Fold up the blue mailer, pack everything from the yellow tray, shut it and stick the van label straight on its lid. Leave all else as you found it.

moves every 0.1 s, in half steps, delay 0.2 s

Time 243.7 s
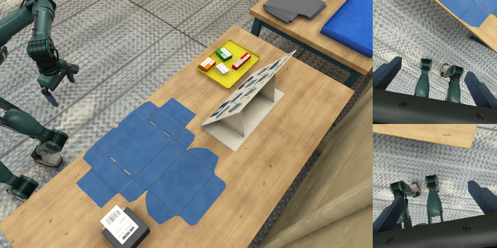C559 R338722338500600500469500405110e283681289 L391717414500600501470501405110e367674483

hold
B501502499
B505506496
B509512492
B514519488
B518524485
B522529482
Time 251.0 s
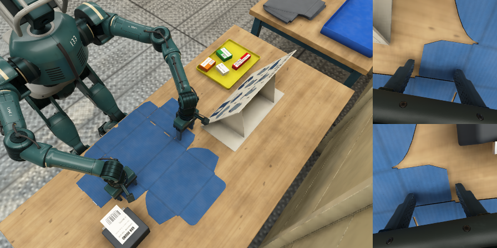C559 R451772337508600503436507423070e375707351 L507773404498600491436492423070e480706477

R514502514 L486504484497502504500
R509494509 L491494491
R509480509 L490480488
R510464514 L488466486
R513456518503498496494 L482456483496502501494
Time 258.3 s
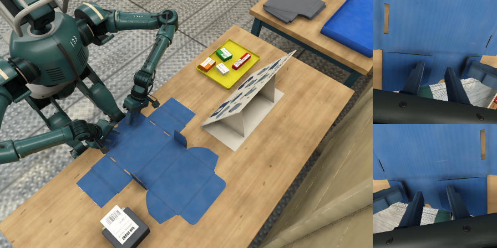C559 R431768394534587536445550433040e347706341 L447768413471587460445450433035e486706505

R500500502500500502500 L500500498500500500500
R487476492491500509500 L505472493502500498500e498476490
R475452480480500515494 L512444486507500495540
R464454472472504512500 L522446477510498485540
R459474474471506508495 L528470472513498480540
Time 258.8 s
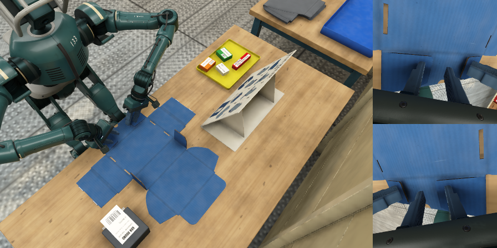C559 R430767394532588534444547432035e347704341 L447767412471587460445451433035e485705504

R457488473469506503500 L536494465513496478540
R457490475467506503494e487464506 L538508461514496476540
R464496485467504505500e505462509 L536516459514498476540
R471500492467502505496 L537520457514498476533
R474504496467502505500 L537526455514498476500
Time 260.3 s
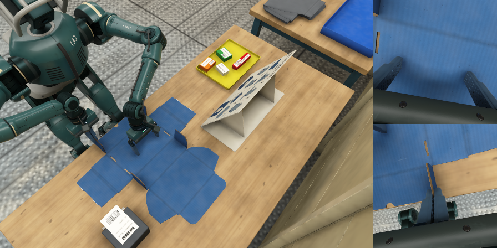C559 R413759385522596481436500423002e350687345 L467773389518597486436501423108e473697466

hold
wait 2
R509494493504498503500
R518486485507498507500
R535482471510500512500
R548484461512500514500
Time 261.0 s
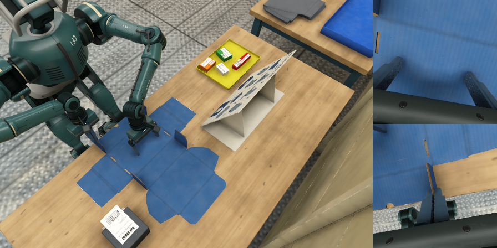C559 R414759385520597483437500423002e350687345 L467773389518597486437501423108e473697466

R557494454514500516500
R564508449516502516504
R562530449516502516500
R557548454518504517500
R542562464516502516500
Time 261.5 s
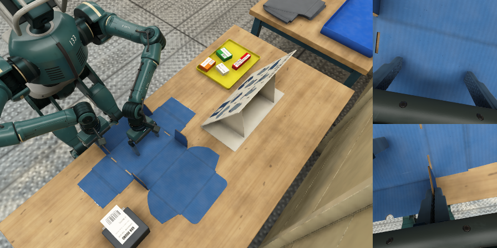C559 R425755376503600496437499422003e355688346 L467773389519597485437501422108e473697465

R530570472516502516500
R518568485512502516500
R509564493512500516500
R502558498517498519500
R497552504521500525512
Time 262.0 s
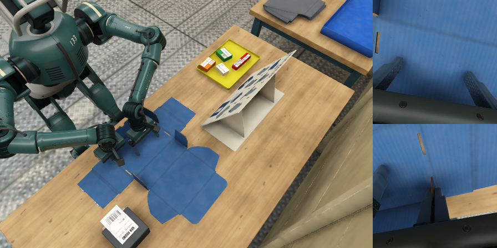C559 R435762368489599508436499423003e368696348 L467773389519597486437501422108e473697465

R493544507515500520500
hold
hold
R505498495500500498526
R518488485495500493500
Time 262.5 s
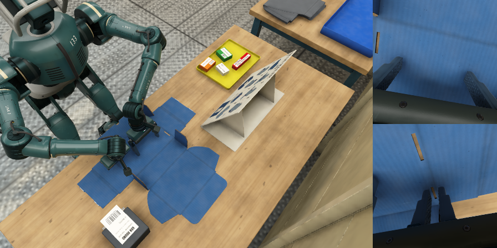C559 R434770368476595519437500423014e375703351 L467773389519597486437501422108e473697466

R532474474488500486500
R541468468485500482500e501472504
R546472460485500482500e503476507
R556478452483500479500e511482510
R565484447481500477500e514486512
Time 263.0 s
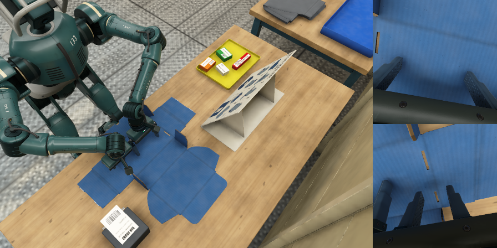C559 R440764363486598511437500423040e374700352 L467773389519597486437501422108e473697466

R571488442479500477500
R574492438481500477494
R578498435483500479500
R576502435486500484494
R551504457491500491494
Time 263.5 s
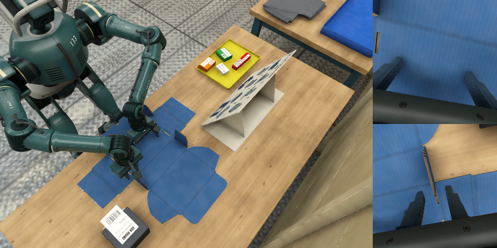C559 R457759349506600495437500423034e379697355 L467773389519597486437501422108e473697466

R521506483497500495494
R505504497500500498494
R502504498500500500494
R502504498500500500494
R502504498500500500494
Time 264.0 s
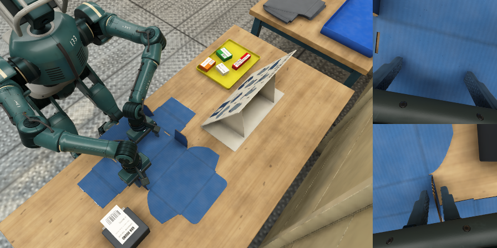C559 R466759342513599490437500423019e386700360 L467773389519597486437501422108e473697466

R502504498500500500494
R502504498500500502496
R502504498500500502497
R502504498502500500497
hold
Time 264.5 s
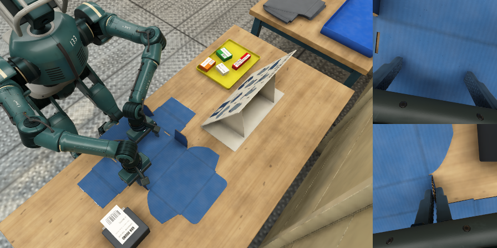C559 R466759342512599490437500423004e386700360 L467773389519597486437501422108e473697466

hold
hold
R498498502500500502497
R493490507499498504500
R479484521501498504500
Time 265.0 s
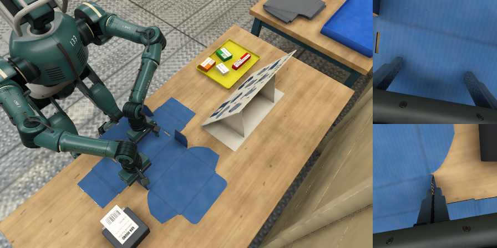C559 R466759342513599491437501422002e386701360 L467773389519597486437501422108e473697466

R462478537503498505504
R446486549507498507500
R441500554509496509504
R443522554509494509500
R448542551509496509500
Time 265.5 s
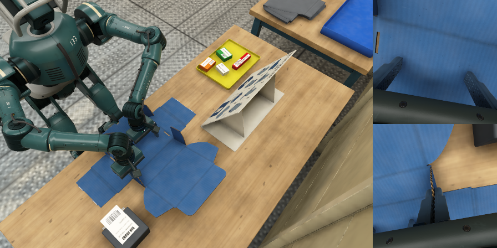C559 R458755348513599489436500423003e378696355 L467773389518597486436501423108e473697466

R453558546510496512500
R464568535e489516490
R476570525509498507500
R487566516505498505500
R493562509497496495500
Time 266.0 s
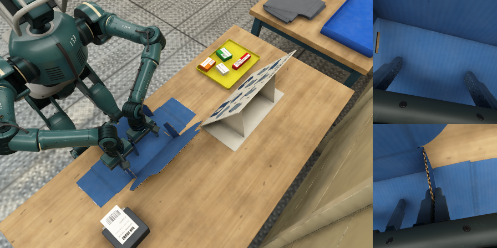C559 R447760357510599491437499422003e370694350 L467773389519597485436501423108e473697466

R499554504488496484504
R504542501490496484500
hold
hold
hold
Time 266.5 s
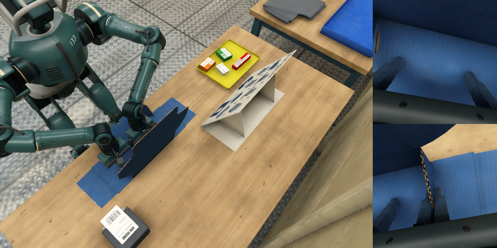C559 R445767359519597484437500423003e366695348 L467773389519597485436501423108e473698466

hold
hold
R507530497499496496500
R506534499492496489500
R506536499488498486500
R506534499490498486500 L499528504501500504494
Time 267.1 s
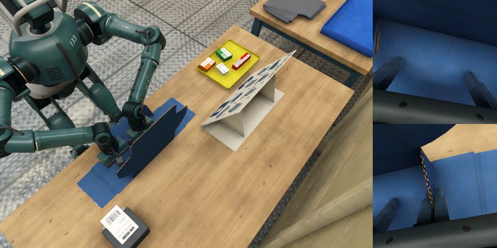C559 R445767359522596482437500422003e365694348 L467773388519597485437501423108e473697466

L492508511500502502500
L487484518498502500494
R504524499502498500500 L482458524496500497494
L489436523493500495500e505450531
L492436527490500488494
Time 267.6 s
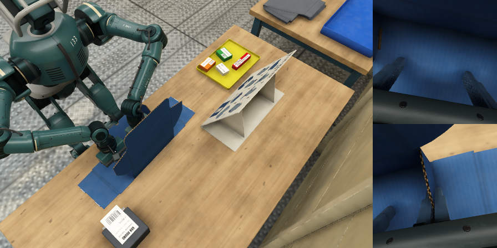C559 R445769359530592476437500422003e363694347 L466770391520597484437500423097e474696467

L498438530486500484500
L501444536485500482494
L508448544485500480500
L512458554483500479494
L519468561481500477500
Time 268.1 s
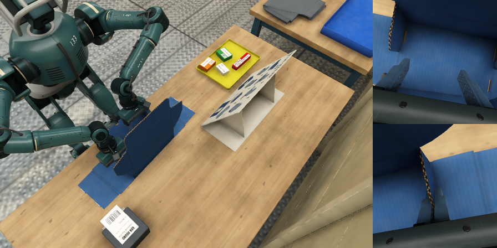C559 R445769359530592476437500422003e363694347 L464754399532591473436499423084e476683478

L521486564481500477494e508482568
L521504562483498477500
L515528551485498478494
L509550538487500482500
L503568519492500489494
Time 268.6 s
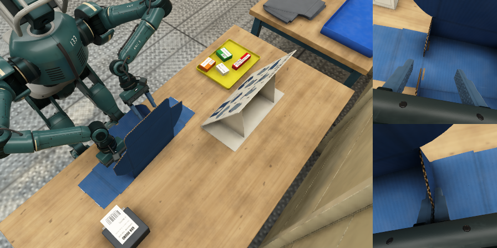C559 R445769359530592476437500422003e363694347 L468749416550577459437500423068e478678495

L503574505e514546476
L505568497500500500494e508538473
L507552495
L514526490500500500494
L521506483
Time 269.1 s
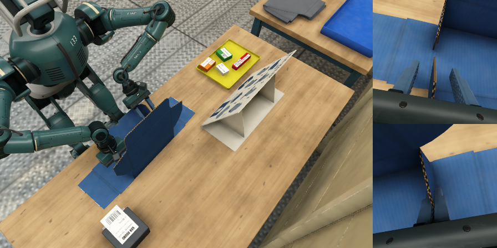C559 R445769359530592476437500422003e363694347 L469765419555571455437500423054e481688493

L530496472500500500494
L540498465
L546504460502500500494e497498491
L549510459e498500488
L544516464500500500494e498508486
